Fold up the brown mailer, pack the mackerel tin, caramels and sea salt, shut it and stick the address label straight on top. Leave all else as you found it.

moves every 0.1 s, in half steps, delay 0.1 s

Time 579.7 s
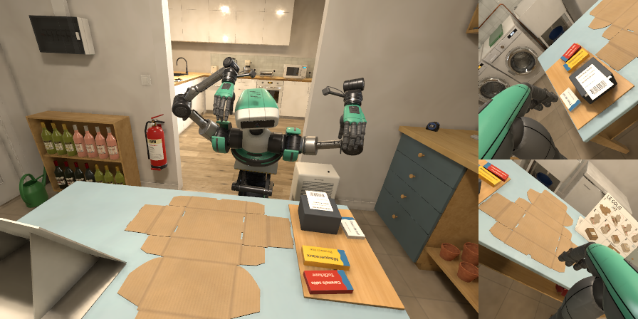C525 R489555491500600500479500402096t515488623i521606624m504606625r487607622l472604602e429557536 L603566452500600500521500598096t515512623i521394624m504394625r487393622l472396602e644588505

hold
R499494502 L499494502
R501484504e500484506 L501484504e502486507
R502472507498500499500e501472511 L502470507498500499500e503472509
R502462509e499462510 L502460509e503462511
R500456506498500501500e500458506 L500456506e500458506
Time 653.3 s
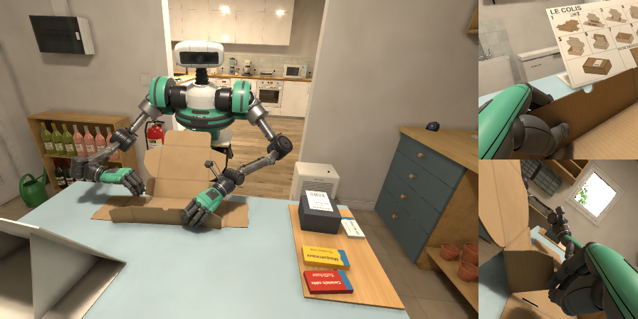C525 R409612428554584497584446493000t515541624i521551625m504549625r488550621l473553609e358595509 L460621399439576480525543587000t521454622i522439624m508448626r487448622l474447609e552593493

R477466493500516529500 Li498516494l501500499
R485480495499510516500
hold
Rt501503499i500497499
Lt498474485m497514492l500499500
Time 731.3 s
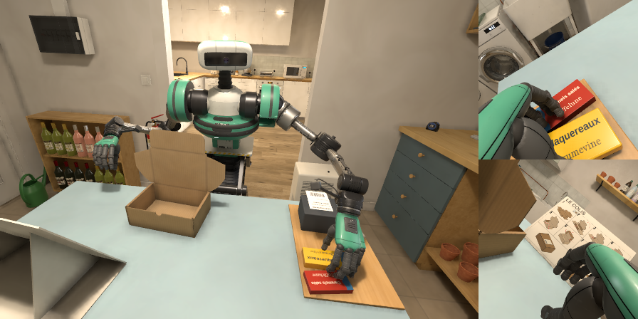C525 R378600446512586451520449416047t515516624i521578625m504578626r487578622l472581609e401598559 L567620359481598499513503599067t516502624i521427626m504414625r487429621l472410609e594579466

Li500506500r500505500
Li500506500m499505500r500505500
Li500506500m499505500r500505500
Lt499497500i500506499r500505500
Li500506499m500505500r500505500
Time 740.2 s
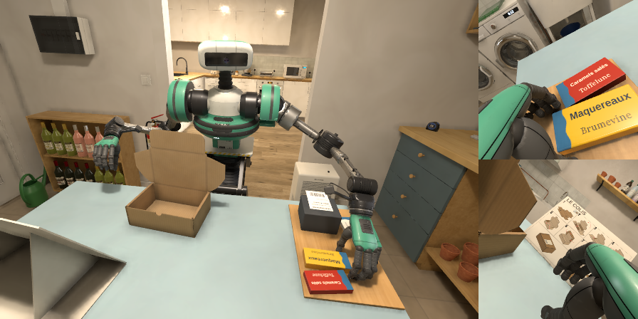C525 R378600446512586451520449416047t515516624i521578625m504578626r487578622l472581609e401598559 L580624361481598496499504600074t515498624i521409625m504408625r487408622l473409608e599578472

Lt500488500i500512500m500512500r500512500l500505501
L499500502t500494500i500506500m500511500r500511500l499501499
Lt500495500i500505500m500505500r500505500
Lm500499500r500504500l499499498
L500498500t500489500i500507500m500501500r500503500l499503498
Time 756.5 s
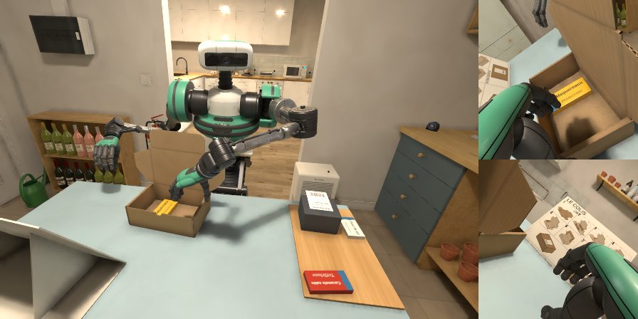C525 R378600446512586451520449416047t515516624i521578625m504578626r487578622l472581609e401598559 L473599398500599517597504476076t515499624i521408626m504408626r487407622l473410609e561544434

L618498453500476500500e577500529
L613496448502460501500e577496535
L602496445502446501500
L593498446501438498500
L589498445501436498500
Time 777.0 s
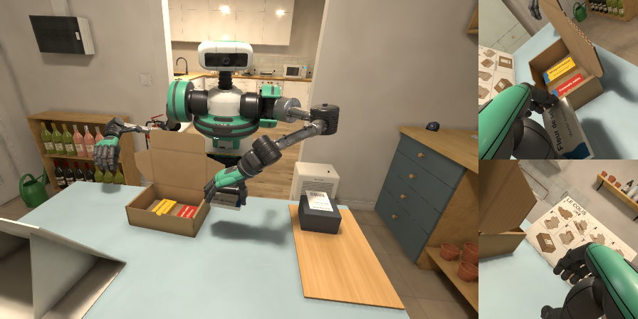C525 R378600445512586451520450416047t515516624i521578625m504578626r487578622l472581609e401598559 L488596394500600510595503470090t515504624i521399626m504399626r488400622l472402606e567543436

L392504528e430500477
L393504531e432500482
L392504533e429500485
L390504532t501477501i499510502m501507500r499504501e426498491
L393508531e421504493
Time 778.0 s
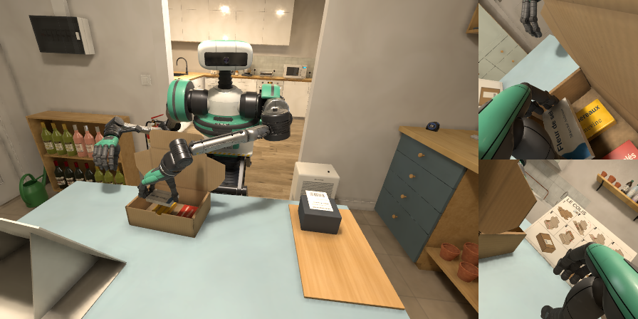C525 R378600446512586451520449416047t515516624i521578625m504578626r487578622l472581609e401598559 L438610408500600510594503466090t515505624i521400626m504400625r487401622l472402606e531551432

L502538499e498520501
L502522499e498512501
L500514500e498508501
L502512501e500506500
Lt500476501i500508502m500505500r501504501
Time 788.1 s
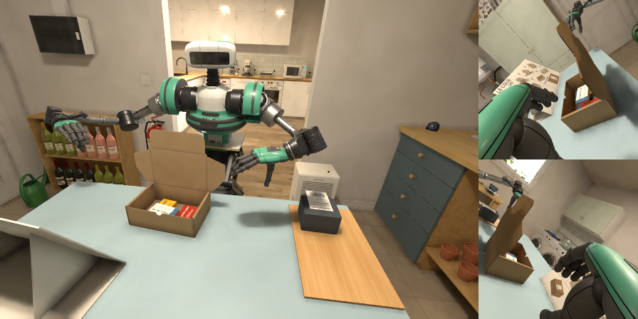C525 R351579451551576461561435454056t515511625i521583625m504582626r487584622l472585609e352582545 L512581405460591500591540499096t515512623i521394624m504394625r487393621l472396602e576578475

hold
hold
hold
hold
hold
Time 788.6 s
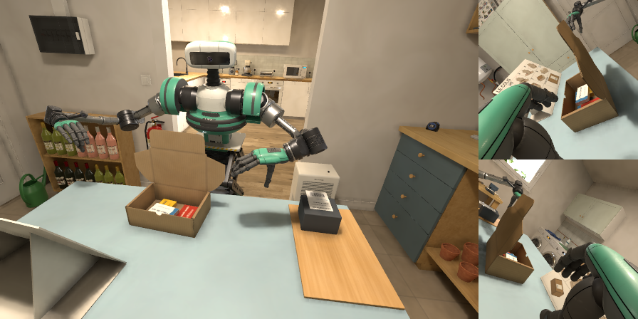C525 R352580450551577461561436454056t515511625i521583625m504582626r487584622l472585609e352581545 L512582404459591500591541500096t515512623i521394624m504394625r487393621l472396602e576578475

hold
hold
hold
hold
hold
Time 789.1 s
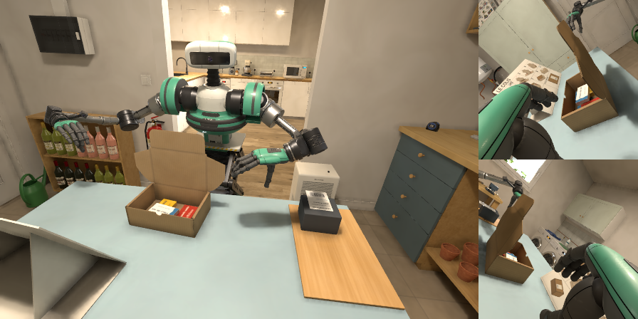C525 R352580450551577461561436454056t515511625i521583625m504582626r487584622l472585609e352581545 L512582404459591500591541500096t515512623i521394624m504394625r487393621l472396602e576578475

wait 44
Li499500500m500510500r500503501
Li497500499m500534493r500525500l501512505
Li495500499m501554471r502559480l505543503
Li495499499m502548457r503560453l507562480
Li497497499m502525462r501535448l505548455
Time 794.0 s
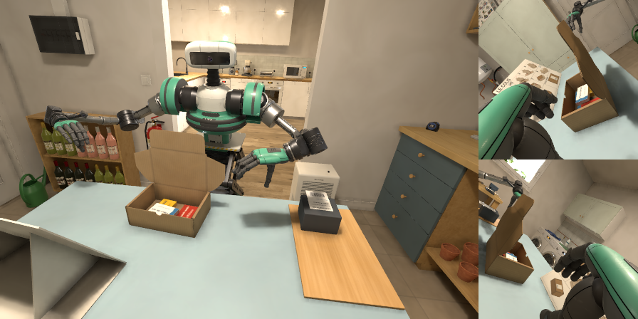C525 R352580450551577461561436454056t515511625i521583625m504582626r487584622l472585609e352581545 L512582404459591500591541500077t515512623i517398625m505442607r489440612l475427608e576578475

Lm501507481r501508470l502521459
Lm500502493r500500489l500502478
Lm500501495r500499496l500499493
Ll500499497
R510502503t500505500i500496500m500495500r500496500l500495500 L499498502499502502500t500490501i500504501l501499498
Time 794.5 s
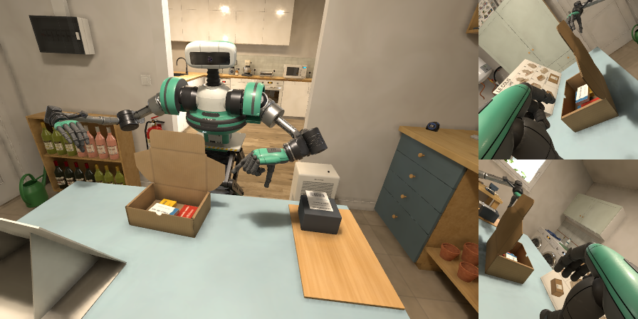C525 R352580450551577461561436454056t515511625i521583625m504582626r487584622l472585609e352581545 L512582404459591500591541500071t515512623i515394624m506457576r490460567l478461561e576578475

R531508507498502499500t500511500i500490500m500489500r500490500l500489500 L496494505496504507500t500484502i500509502
R551512511499502498500t500512500i500488500m500488500r500488500l500488500 L494492507495504511500t500484501i500514501
R557514513499502498500t500511500i500488500m500487500r500488500l500488500 L493492508495506511500t500486500i500514500
R557514511497502497500t500509500i500494500m500494500r500494500l500495500 L493492508495506511500t500488500i500511500
R557516511t500503500i500494500m500496500r500494500l501495500 L493492508495506511500t500495500i500511500
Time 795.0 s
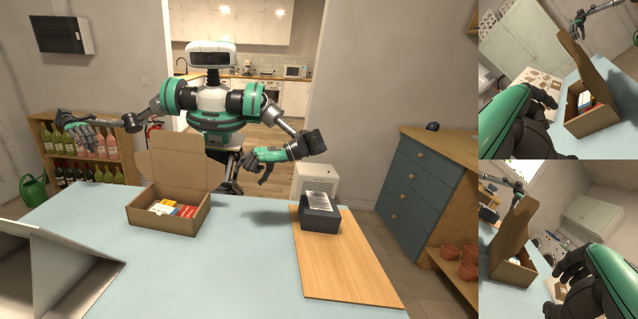C525 R363582452551576459559435453029t515524625i521569626m504567626r487570622l472570609e358589551 L511580405453588498588547494043t515492624i515411625m506457574r490459567l479461560e576580476

R557514511497500497500i500499500e525524528 L493492508494506513500t500495500i500506500
R557514513497502495500t500505498i500495499m500497499e524522530 L493492508496508513500t500496500i500505500
R559514513t500501500i500499500m500499500 L493494508497508512500t500497500i500504500
R559516511497502497500t500506499i500497499m500498499 L494492507495506511500t500499500i500503500r500501499
R557514511t501509498i500495499m500498499 L494492507494506513500t500493499i500509499m500500498r500500498l500500498
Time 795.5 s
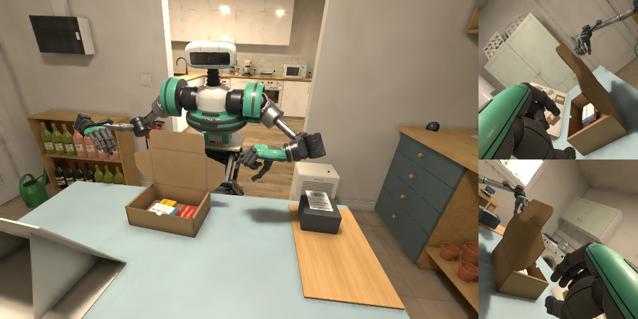C525 R379586455553573457557432454020t515529624i521564625m504564625r487565622l473567609e365596559 L509578408443582498582556487031t515485624i515421625m506457574r490459567l479461560e574583476

R557514513497500497500t500499500i500501500m500501500 L491492508494506513500t500499500i500501500m500499500r501500500l500500499
R557514511497502495500 L491492508495506511500
R558516509 L493492508495508511500m500500501r500500501l500500501
R557518506499502498500t500498501e526510524 L493494508495508511500
R557518506497502497500e526508524 L493494508495506511500t500501500i500499500
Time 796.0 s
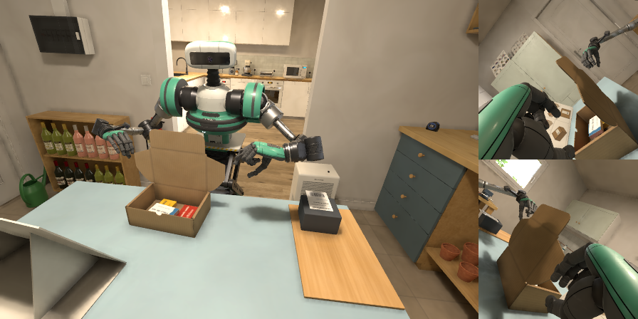C525 R394591457554571454554429455021t515529624i521565625m504565625r487565622l473567609e373600565 L506576410434575497574564478029t515483624i515423625m506456574r490460566l478461559e572586477

R557518504497504497500 L491492508496506513500
R556520500499504498500 L491492508494506513500
R556522496499504498500 L493492508495506511500
R556522494499506498500 L493492508495508511500
R556522494498506499500 L491492508494508513500
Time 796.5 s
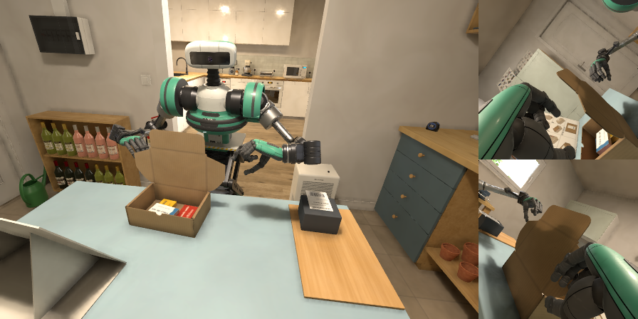C525 R410596457554568451551427454021t515529625i521565625m504565625r487565622l473567609e380603570 L504574412426567498565570471030t515484624i515422625m506456574r490460566l478461560e570589477

R554524493498506499500 L492492506494506513500
R555524491499506498500 L492494506497506512500
R555524491499506498500 L493494508497506512500
R555524491498506499500 L493492508495506511500
R555522491498506499500 L491492508495508511500
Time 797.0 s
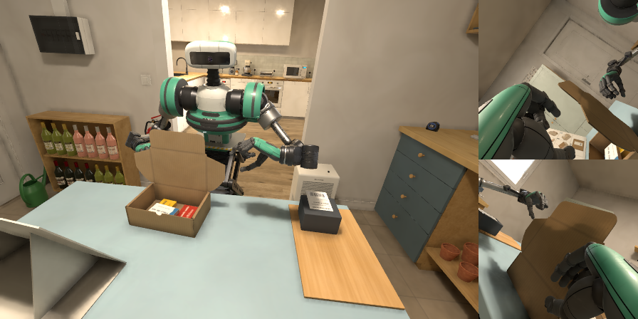C525 R425603455552567447547426452021t515529625i521565625m504565625r487565622l473567609e386606571 L502571414419558499555576464030t515484624i515422625m506456574r490460566l478461560e567592477

R555520489496506499500 L492492506494508513500
R555522489 L492494506494506513500
R554522487499504498500 L493494508495506511500
R554520487 L493492508495506511500
R555516485500502500500 L491492508494506513500
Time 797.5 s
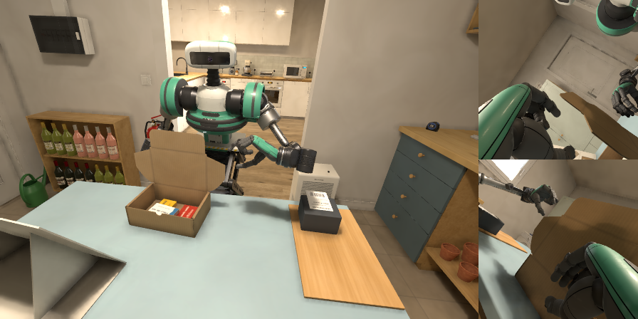C525 R440609451551566444544424451021t515529625i521565625m504565625r487565622l473567609e393610570 L499569416413549502544579456030t515484624i515422625m506456574r490460566l478461560e563595476

R555516483500502500500 L491494508494506513500
R555518483498504499500 L492494506495508511500
R555516483 L492492506497508512500
R555516483 L491492508497506512500e492504498
R555514483 L491492508495506511500
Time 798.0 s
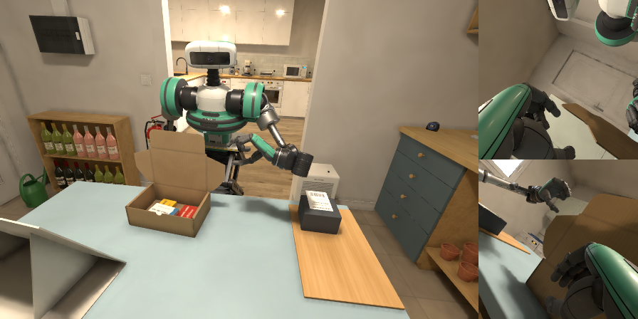C525 R455614447549565442543424451021t515529625i521565625m504565625r487565622l473567609e401614564 L497567418408539505531581450030t515484624i515422625m506456574r490460566l478461560e559597476

R555516483500502500500 L491492508494506513500
R555516483e531512480 L492492506494506513500
R555516483499502498500e518510476 L492494506495506511500
R554516480e510508472 L491492508495508511500
R546514484e508508473 L492494506495506511500
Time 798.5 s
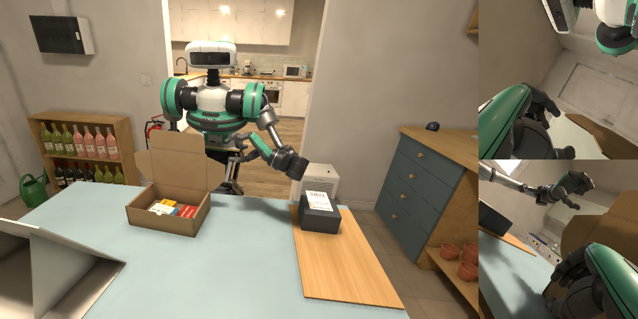C525 R470618442549564441541423451021t515529625i521565625m504565625r487565622l473567609e408617558 L495565420405529509520581445030t515484624i515422625m506456574r490460566l478461560e555598475

R525506493e502504486
Re499502498 L499500502
hold
hold
hold
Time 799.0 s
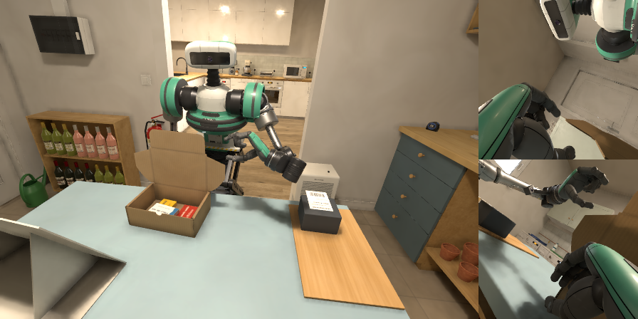C525 R474620440549564441541423451021t515529625i521565625m504565625r487565622l473567609e408618556 L494564421404526510515580443030t515484624i515422625m506456574r490460566l478461560e554599475

hold
R498500499
hold
R498500501
hold
hold
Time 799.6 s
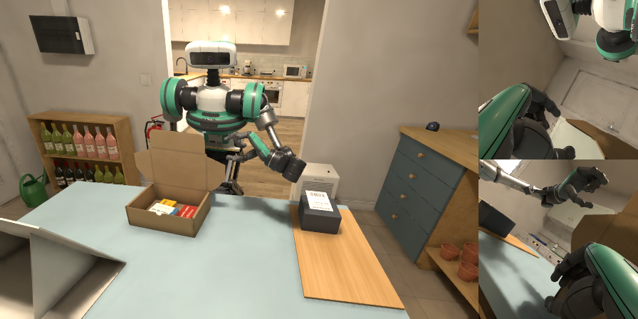C525 R474620440549564441541423451021t515529625i521565625m504565625r487565622l473567609e408618556 L494564421404526510515580443030t515484624i515422625m506456574r490460566l478461560e554599474

R499500496 L478502504500504500500
R498500491 L455506510500508500500
R497500489 L447508511500508500500
R497498489 L449510512500508500500
R498498491 L450512512500510500500
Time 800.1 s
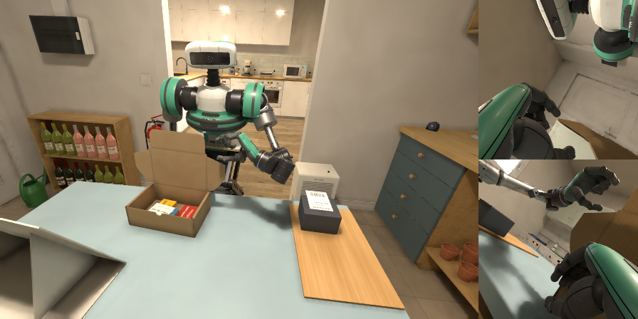C525 R474620438549564441541423451021t515529625i521565625m504565625r487565622l473567609e408618554 L484566423405526516512581442030t515484624i515422625m506456574r490460566l478461560e549600473

R498500491 L450514512500510500500
R498500491 L450514512500510500500e478502491
R497500491 L453512511502508499500e481500494
L471504506516506496500e488502499
L490498499528502491500
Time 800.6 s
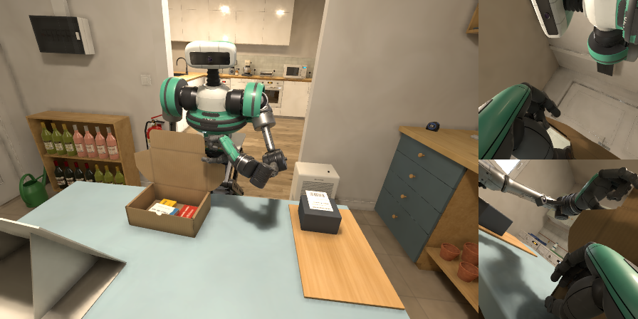C525 R473620436549564441541423451021t515529625i521565625m504565625r487565622l473567609e407619552 L472569426407526525508583445030t515484624i515422625m506456574r490460566l478461560e543601471

R502500501 L498498493534500489500
L498496491536500490500
L498498493536500490500
L498498493535500487500
L498498493533500487500
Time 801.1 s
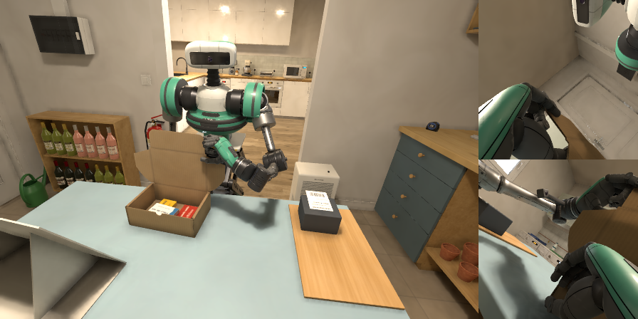C525 R473620436549564441541423451021t515529625i521565625m504565625r487565622l473567609e408619552 L471569424410526535518595475030t514484624i515422625m506456574r490460566l478461560e544602473

L496500493533500487500
L496500493536500485500i499500500e521496506
L496500493536500484500t504499500
Rl499501500 L496502493534500483500t506499500
L495504494534500483500t508499501
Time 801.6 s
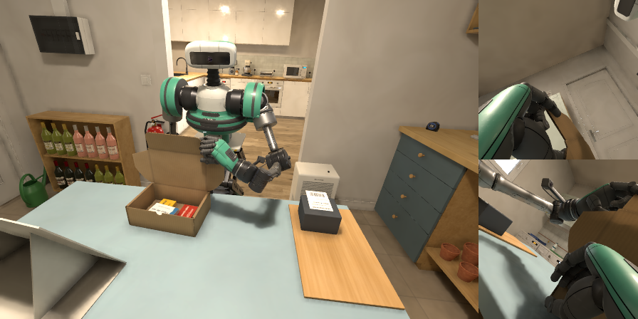C525 R473620436549564441541423451021t515529625i521565625m504565625r487565622l473566609e408619552 L471569422414526543531595505030t509484624i516423625m506456574r490460566l478461560e549601474

L495504494535500481500t510499501
L495508496532500482500t512499501i498500500
Rl498502500 L499520498520500487500t513500501
L502536499t514501501
L502546499t513504501
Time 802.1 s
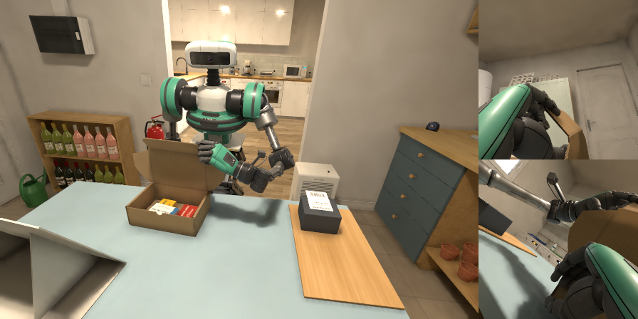C525 R473620436549564441541423451021t515529625i521565625m504565625r487565622l473567609e408619552 L471572421416525548540588524025t514478624i515418626m506456574r490460566l478461560e551601475

L501552498t510508500e500506506
Rl498502501 L499554498t503502500i499502500e498506506
L498552499498500499500t497493499i500509500m500500499r500500499l501500499e494508507
L499550502493500502500t496485497i502518499m500500497r500500497l501500497
Rl497502500 L499548504486500504500t497480496i502525498
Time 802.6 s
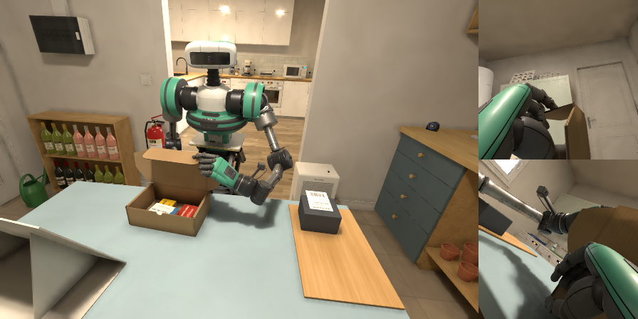C525 R473620436549564441541423451021t515529625i521565625m504565625r487565622l473567609e408619552 L471584420416525548539589523023t518473623i515414626m506456573r490460565l479461558e550603477

L500542506479496508500t499486496m500500497r500500497l501500497
Rl497502500 L504534507474494511500t498518503i500504500m500500503r500500502l500500502
L505518506481496507500m500500503r500500502l500500502
L502504501i500495500
L497476495510500495500t500507500i500499500r500500501l500500501
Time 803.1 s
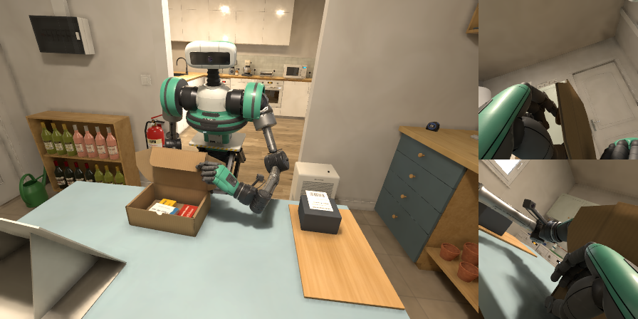C525 R473620436549564441541423451021t515529625i521565625m504565625r487565622l473567609e408619552 L472590421413526541533594510029t515482625i515421625m506457574r490460565l479461558e547605478

Rl497503501 L499448489522500490500
L508432486517496492500i500501500e529482492
L521430485503490497500i500502500
L542442483491486503500i500503500
L560458480483484508500
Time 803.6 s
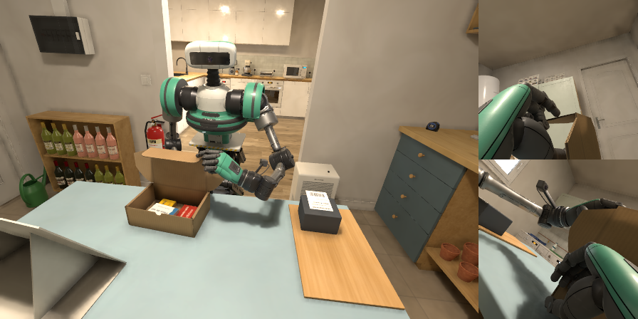C525 R473620436549564441541423451021t515529625i521565625m504565625r487565622l471569610e408619552 L476574417411526538536591519030t515484624i515422625m506457574r490460566l479461559e554601477

Rl498500500 L571478479481480507500i500501500
L574490482484478506500
L578496483484476504500e512510529
Rl499499499 L573498486486478504500e509510528
L544500492491486503500
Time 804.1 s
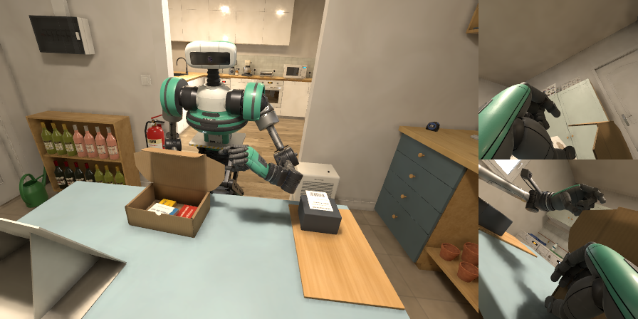C525 R473620436549564441541423451021t515529625i521565625m504565625r487565622l471568610e408619552 L496571412405526515528595511030t515484624i515423625m506457574r490460566l479461559e559602484

Rl499499499 L514500496
Rl502500500
hold
hold
hold
hold
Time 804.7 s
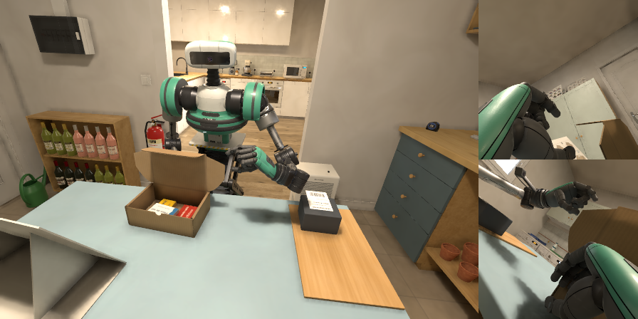C525 R473620436549564441541423451021t515529625i521565625m504565625r487565622l472568609e408619552 L497571411404526512527596510030t515484624i515423625m506457574r490460566l479461559e559602484

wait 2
R502498501 Lt500501500i500498500m500500501
Lt500507501i501491501m500502509r500500503l500501501
Lt500516501i503485501m499489532r499498527l501503515
Lt500521500i505478499m498460547r496473551l499491538
Lt501517499i505481498m498440538r497443549l494458546
Lt500513497i503489498m499450517r499443527l492438527
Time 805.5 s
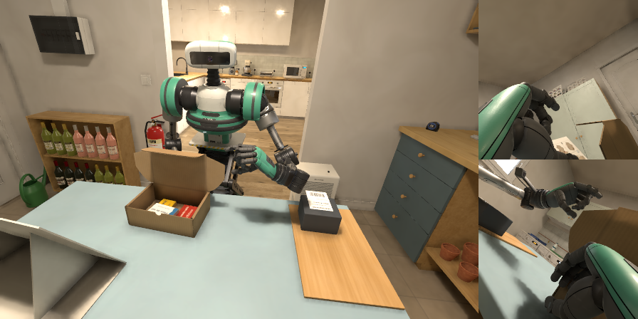C525 R474620436549564441541423451021t515529625i521565625m504565625r487565622l472568609e408619552 L497571411404526512527596510070t515503625i519402626m505434618r488448609l479459589e559602484

Lt500507498i502496499m500474502r501460504l495450505
Lm500491499l499475495
Li500499500r500492498l500491497
R497500503t500498500i500502500m500502500r500502500l500501500 Lt500493502i500504501m500501500r500500499l500504502
R474492524t500493500i500507500m500507500r500507500l500507500 L501502502502496494500t500487501i500511501m500508500r500507500l500509504
